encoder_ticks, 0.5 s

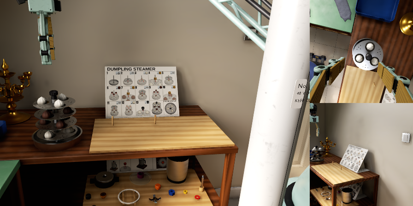R joints -41 49 56 0 75 126, 775 644 386, 0 0 -100, 100 8 0, 100. Torso joints 155. Camera -272 401 546, 93 -16 -32, -16 -99 3
1583,2602,2684,2048,2906,3481,100,155

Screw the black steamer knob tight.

done
